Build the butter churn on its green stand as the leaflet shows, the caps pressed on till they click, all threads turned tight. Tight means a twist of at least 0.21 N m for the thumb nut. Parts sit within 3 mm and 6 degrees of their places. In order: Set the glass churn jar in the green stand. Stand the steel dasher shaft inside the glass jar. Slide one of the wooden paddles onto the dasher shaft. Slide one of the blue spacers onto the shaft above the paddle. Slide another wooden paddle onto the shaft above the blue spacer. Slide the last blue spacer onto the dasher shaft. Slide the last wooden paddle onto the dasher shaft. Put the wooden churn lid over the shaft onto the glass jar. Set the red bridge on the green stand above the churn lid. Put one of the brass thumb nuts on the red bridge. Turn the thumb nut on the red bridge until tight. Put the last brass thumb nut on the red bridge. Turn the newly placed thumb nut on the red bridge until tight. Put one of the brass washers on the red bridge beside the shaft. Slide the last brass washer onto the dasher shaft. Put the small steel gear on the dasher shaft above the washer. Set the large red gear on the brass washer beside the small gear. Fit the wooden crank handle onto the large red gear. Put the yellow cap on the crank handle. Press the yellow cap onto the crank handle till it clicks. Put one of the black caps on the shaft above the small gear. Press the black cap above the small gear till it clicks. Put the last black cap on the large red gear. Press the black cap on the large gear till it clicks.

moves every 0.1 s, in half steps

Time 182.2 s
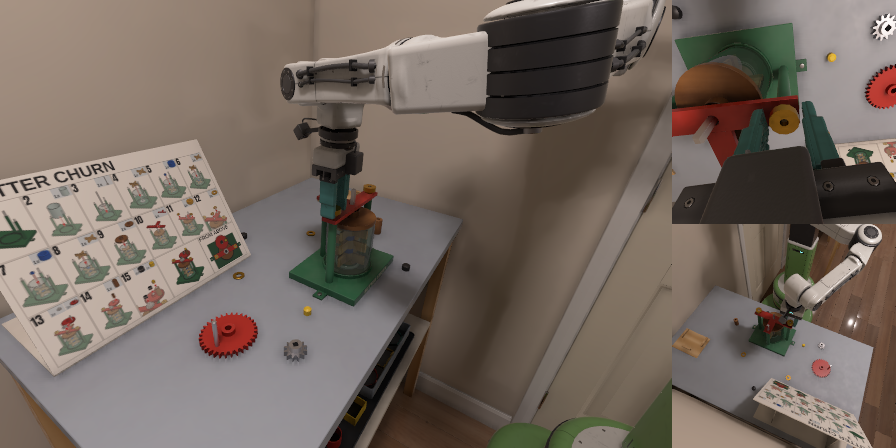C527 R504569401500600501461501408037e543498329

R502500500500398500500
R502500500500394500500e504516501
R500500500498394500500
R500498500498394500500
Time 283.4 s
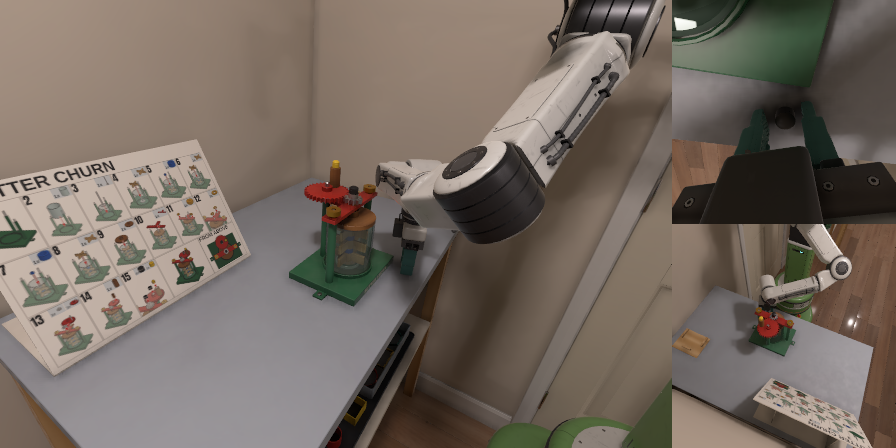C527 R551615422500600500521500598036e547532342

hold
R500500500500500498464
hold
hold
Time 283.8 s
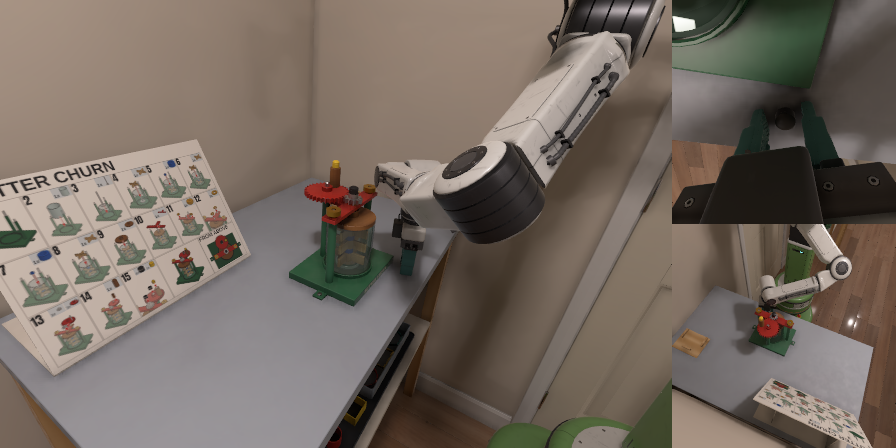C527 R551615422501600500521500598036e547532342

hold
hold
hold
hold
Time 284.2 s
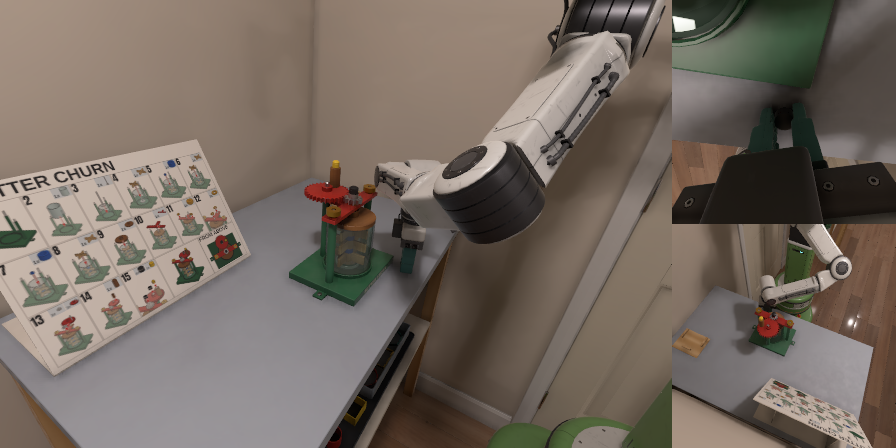C527 R551615422500600500521500598019e547532342

hold
hold
hold
R500480500
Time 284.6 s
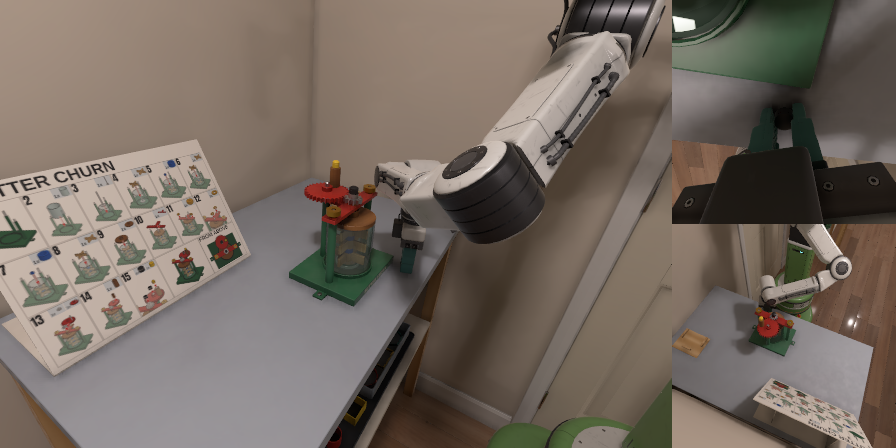C527 R551615422500600500521500598019e547532342

R498458500
R492434500498494500500
R483414503498488500500
R473402503500482500500e481462494
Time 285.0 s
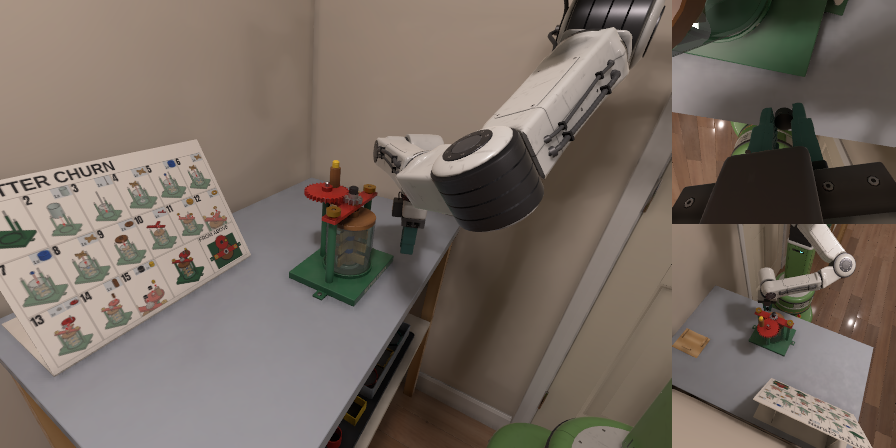C527 R549599422501600500515500599019e545528341

R467400502500478502500
R465398503500476500500
R462398505500476500500
R458400504500476500500
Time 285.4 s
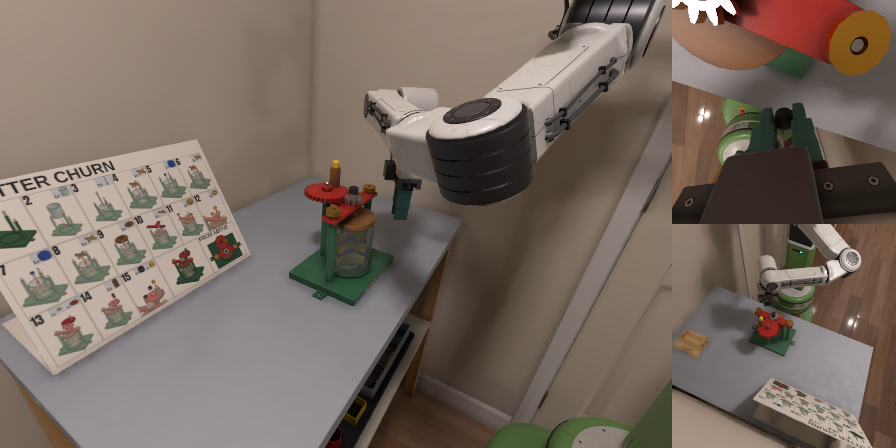C527 R541577423500600500498500600019e541520340

R454402505500474500500e472456507
R444408506500466500500e471454511
R434414506500456500500e471450513
R423424508500450500500e469434512
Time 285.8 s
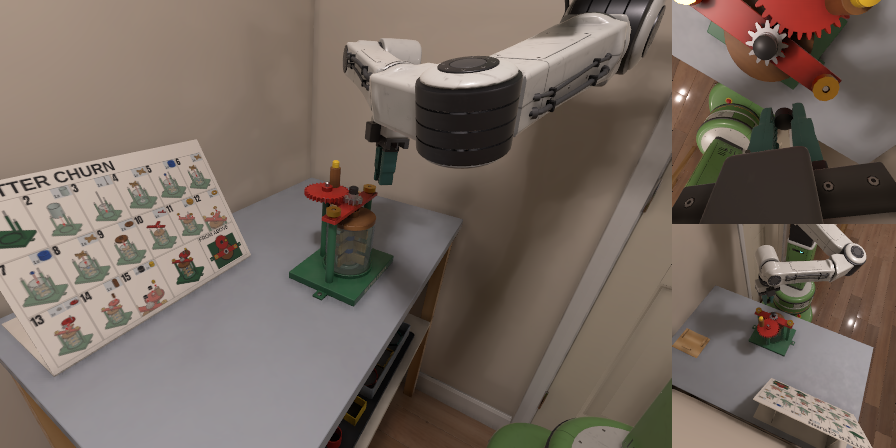C527 R528558424501600500471500596019e535510342

R415434508500444500500e471434515
R407450509500440502500e474452521
R402466510500438502500e477476524
R409492509500440502500e481494525
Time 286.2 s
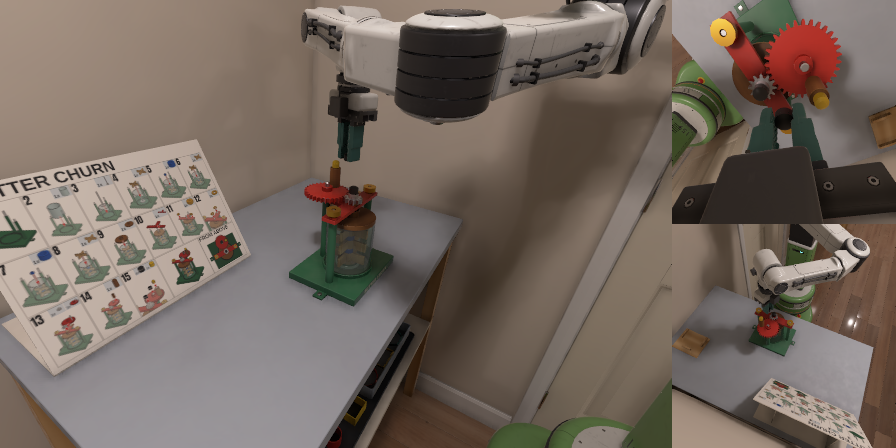C527 R508549426501600500433501574019e529500346

R423518508500448502500e485508524
R453534503500470502500e496520511
R482536501e501518506
R498524500
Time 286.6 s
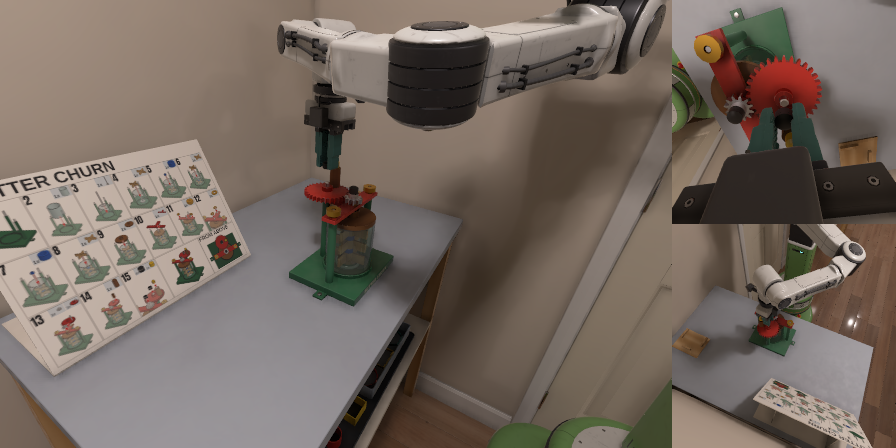C527 R500555426500600499420500560019e527503349

hold
hold
hold
R500502500
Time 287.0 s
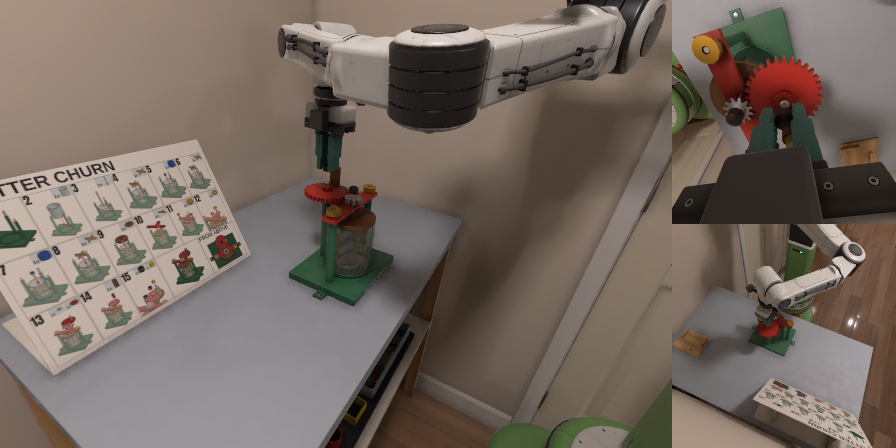C527 R500556426500600500420500560019e527503349

R500506500
R502510500
R502510502
R502510502502500500500
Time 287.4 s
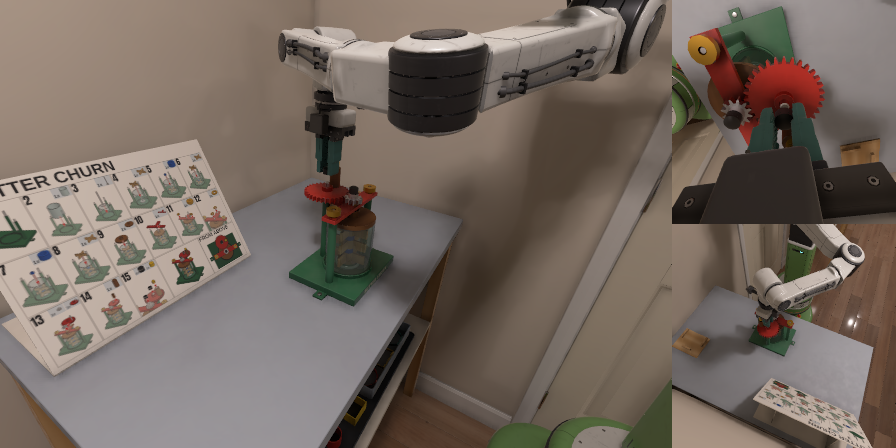C527 R500558426500600500420500560019e528504349

R502512500
R502512500
R502510500
R502510500
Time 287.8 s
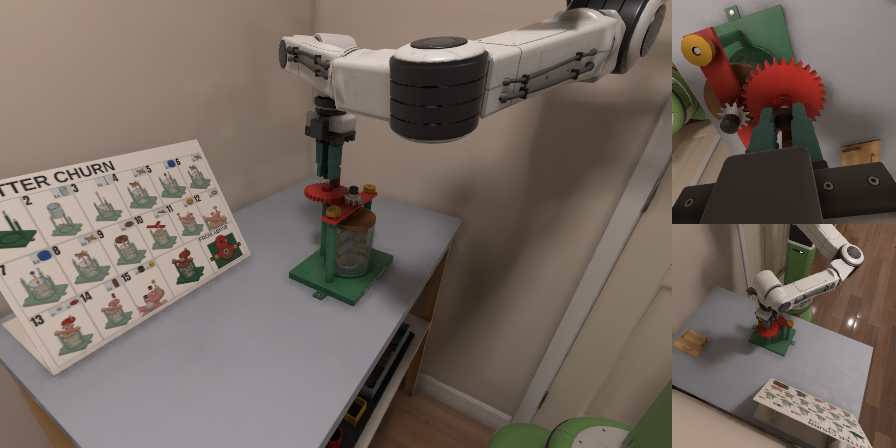C527 R500560427500600500420500560019e528506349

R502510500
R502512500
R500512500
R500510500
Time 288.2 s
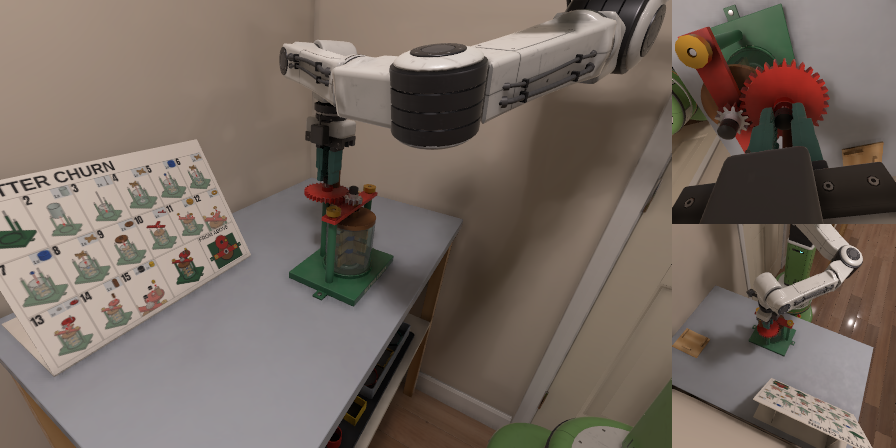C527 R501563427500600500420500560019e529508349

R500508500
R500506500
hold
R502500500500500498500
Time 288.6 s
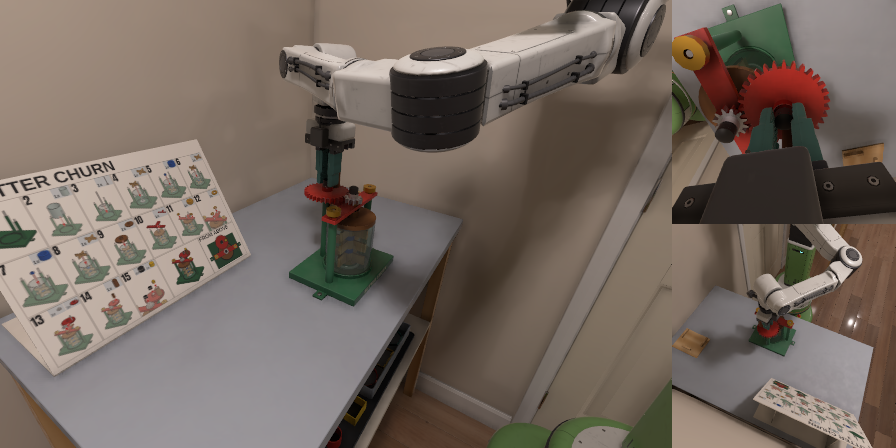C527 R500564427500600500420500560019e529509349

hold
hold
R500500500
R500502500500500500510
R500502500500500500507
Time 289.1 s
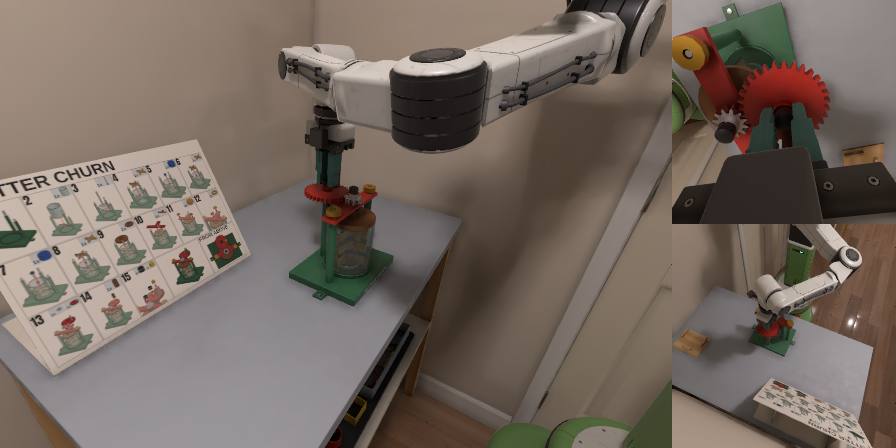C527 R500565427501600501420500560019e529509349

hold
hold
hold
hold
R502498500
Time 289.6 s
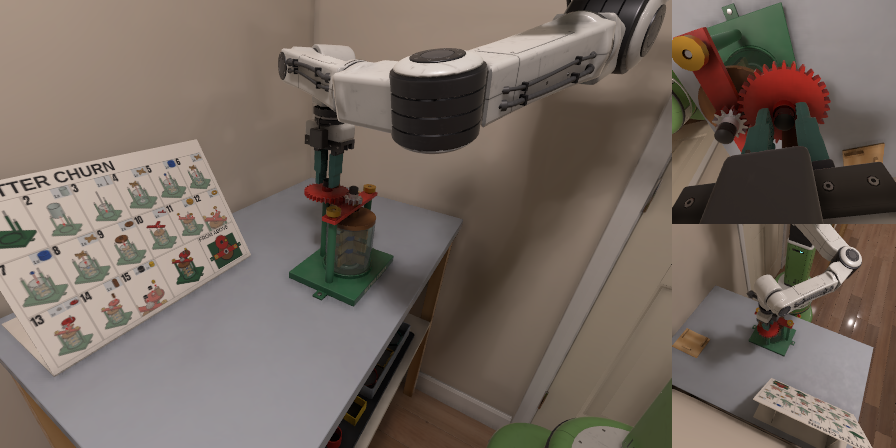C527 R500565427501600501420500560026e529509349

R502490500
R500482500
R500480502
R500484502
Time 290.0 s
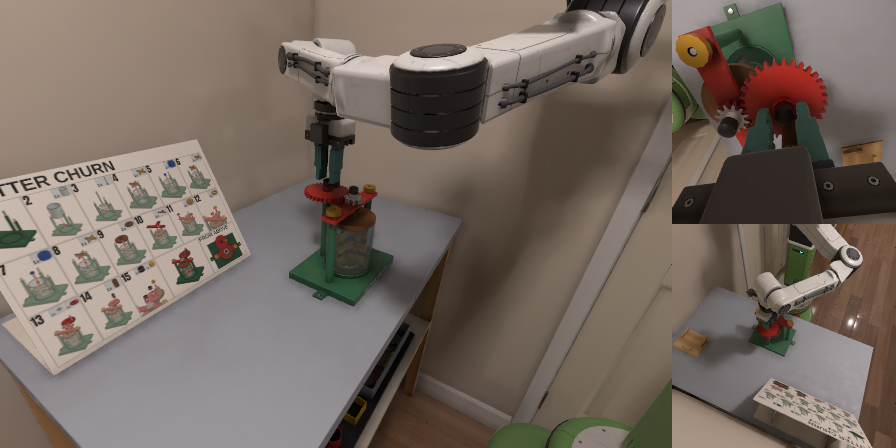C527 R500562427501600501420500560026e528508349

R500490500
hold
hold
R500500500500500500474
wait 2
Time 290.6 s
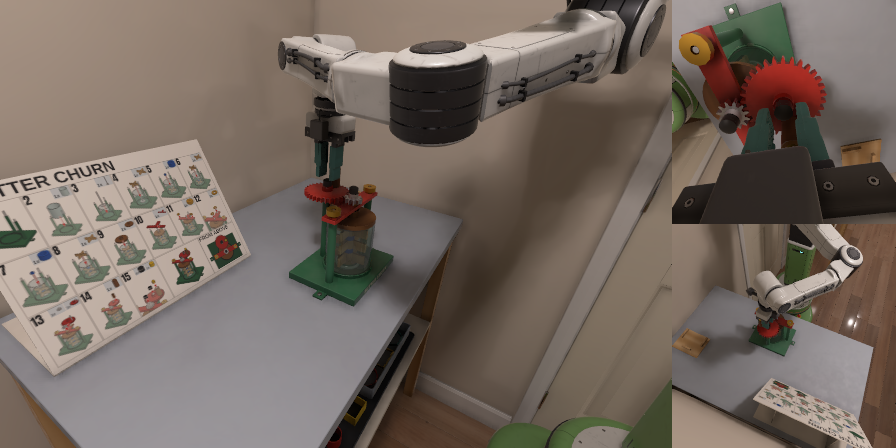C527 R500561427501600501420500560026e528507349

hold
hold
hold
hold
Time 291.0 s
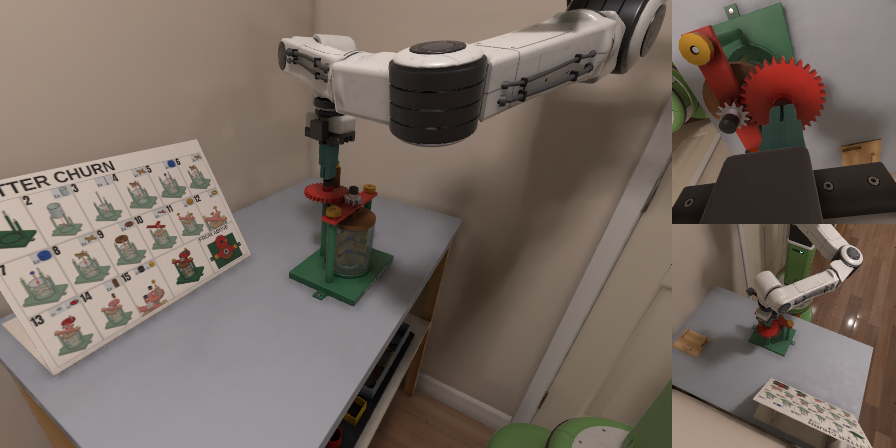C527 R500561427501600501420500560000e528507349

hold
hold
R502504500
R502508500
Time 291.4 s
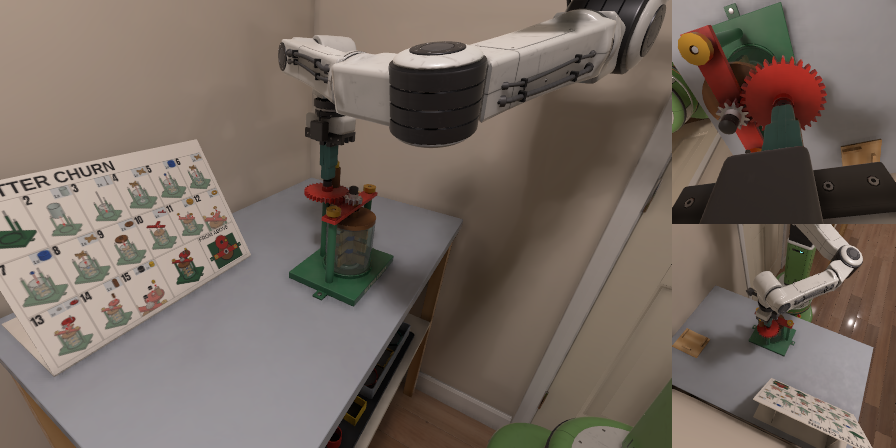C527 R501561427501600501420500560000e528507349

R500512500e500500498
R500512498
R500518498
R500520498
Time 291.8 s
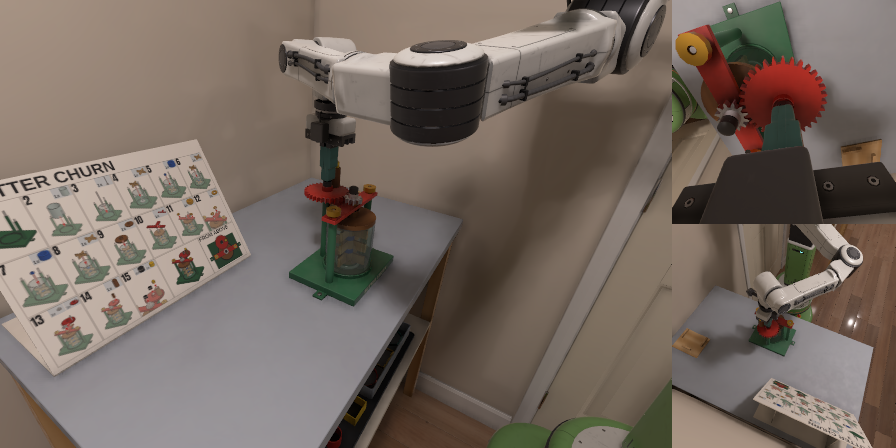C527 R501562427500600501420500560000e528507349

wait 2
R500504498
R500486498
R503452496
R511426494498498500540e493456495
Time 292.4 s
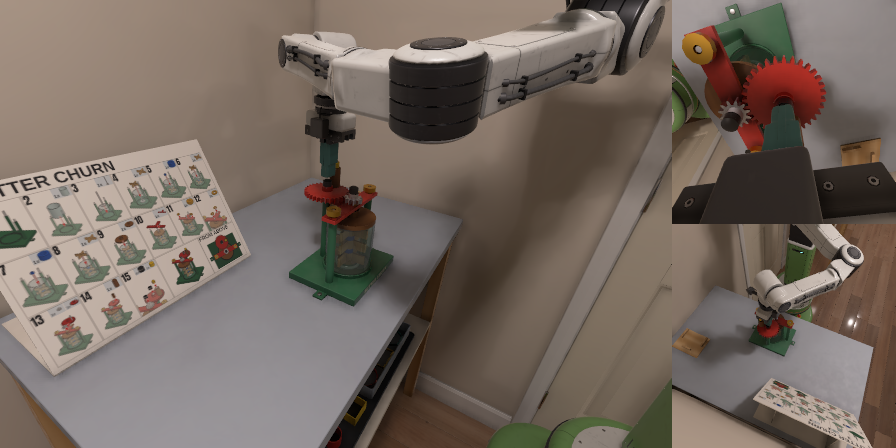C527 R501557426501600501420500560000e528505349

R535432478498500500540e509462473
R560452461500500500540e526476458
R576468451500500500540
R583480449500500500540
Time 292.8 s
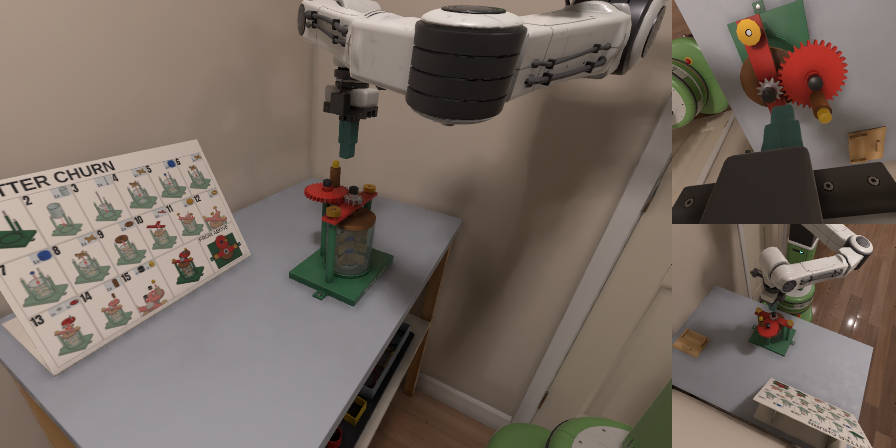C527 R512546419500600500420500560003e533500341

R585484447500500500540e552486441
R583486447500500500540e554476443
R579486450500500498540e555474447
R572488455500500498540e554478453
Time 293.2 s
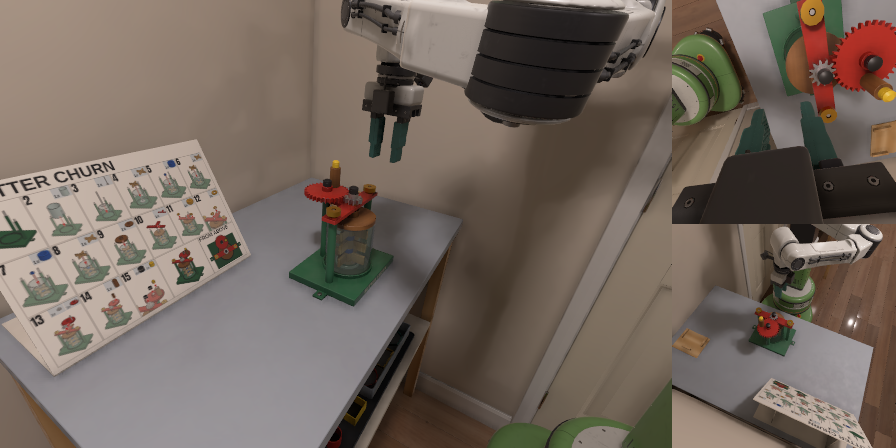C527 R529543409500600500420500560039e544496328

R555490466500500498540e543482466
R537494479500500498540e528494481
R518498489500500498537
hold
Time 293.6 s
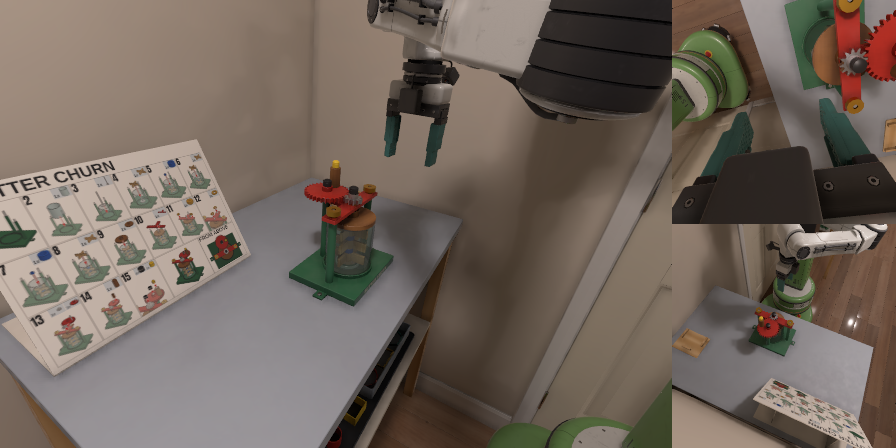C527 R538542404500600500420500560071e551494322

hold
hold
hold
hold
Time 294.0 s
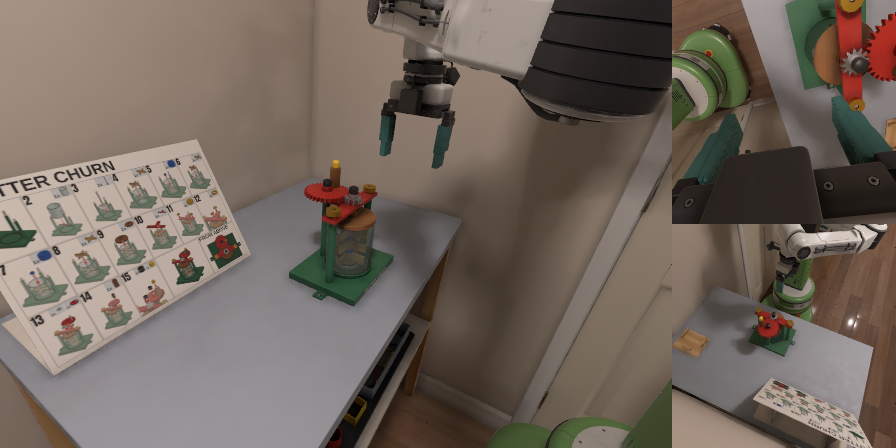C527 R538542403501600501420500560094e551494322

hold
hold
hold
hold
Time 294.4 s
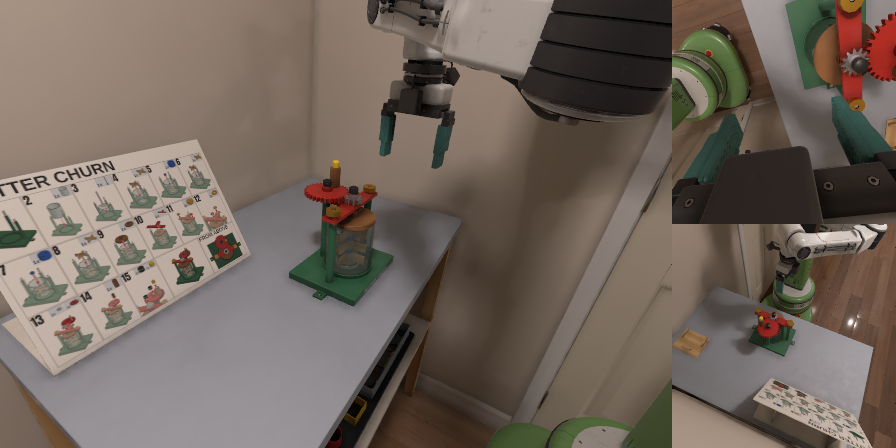C527 R538542403501600500420500560094e551494322

hold
hold
hold
hold
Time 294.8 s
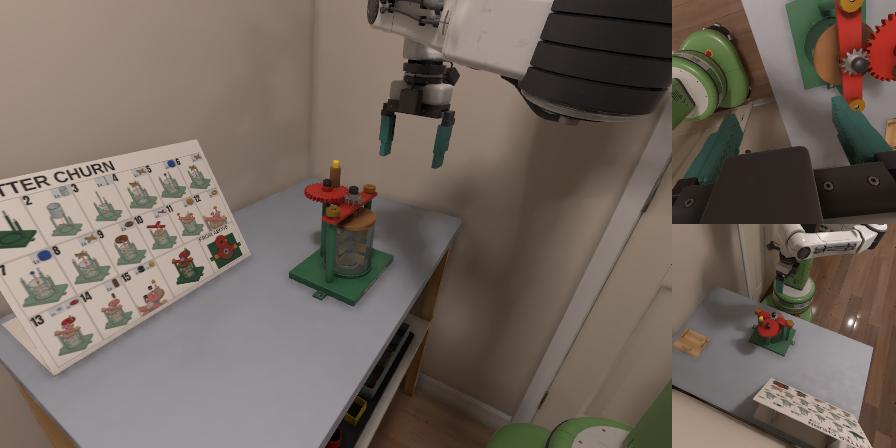C527 R538542403501600500420500560094e551494322

done
